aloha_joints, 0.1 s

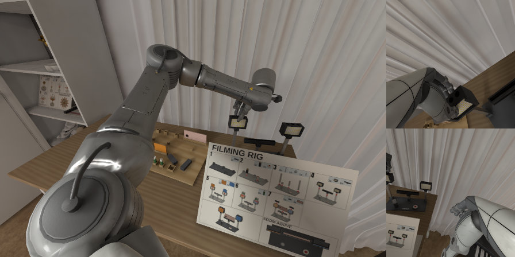R joints 69 57 -33 93 -101 83 -141, 649 -146 320, -10 28 -95, 98 21 -4, 104, tips 9 -10 133, 25 112 135, 7 113 135, -11 113 131. L joints 101 64 -102 99 69 -86 93, 723 375 237, -15 19 -97, -76 -65 -2, 28, tips 15 -28 134, 26 -72 135, 7 -72 135, -11 -47 60. Torso joints 667. Base. Head 46 33. Camera 124 70 586, 58 61 -55, 72 -69 0
[1.761, 1.121, -1.789, 1.729, 1.209, -1.501, 1.618, 0.27, 0.015, -0.028, 0.134, 0.026, -0.072, 0.135, 0.007, -0.072, 0.135, -0.011, -0.047, 0.060, 1.212, 1.000, -0.580, 1.629, -1.754, 1.443, -2.454, 1.00, 0.009, -0.010, 0.133, 0.025, 0.112, 0.135, 0.007, 0.113, 0.135, -0.011, 0.113, 0.131, 0.667, 0.000, 0.000, 0.000, 0.809, 0.572]

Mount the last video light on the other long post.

[1.758, 1.122, -1.789, 1.731, 1.206, -1.499, 1.620, 0.13, 0.017, -0.050, 0.128, 0.024, -0.062, 0.132, 0.007, -0.061, 0.131, -0.012, -0.046, 0.060, 1.212, 1.001, -0.580, 1.630, -1.754, 1.443, -2.453, 1.00, 0.009, -0.010, 0.133, 0.025, 0.112, 0.135, 0.007, 0.113, 0.135, -0.011, 0.113, 0.131, 0.667, 0.000, 0.000, 0.000, 0.809, 0.572]
